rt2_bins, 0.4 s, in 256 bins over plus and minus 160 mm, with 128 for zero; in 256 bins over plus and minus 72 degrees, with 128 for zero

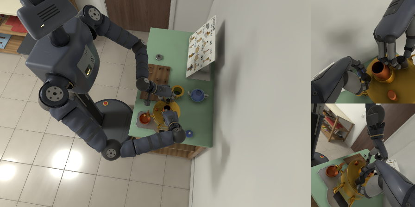R 544 -111 255, -8 20 -98, -39 90 21, 27, tips 15 26 124, 23 69 125, 7 68 125, -10 41 63, -21 39 57. L 533 12 255, 21 4 -98, -96 -20 -21, 28, tips 15 -25 124, 23 -69 126, 6 -68 125, -10 -40 64, -21 -39 58. Base. Camera 542 -484 1313, -7 40 -92, 98 19 1

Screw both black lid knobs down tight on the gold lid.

0 128 128 127 128 128 128 181 128 128 128 128 128 128 127 129 128 128 128 128 128 128 128 128 128 127 128 128 128 179 128 128 128 128 128 128 128 128 128 128 128 129 128 128 128 128 128 128
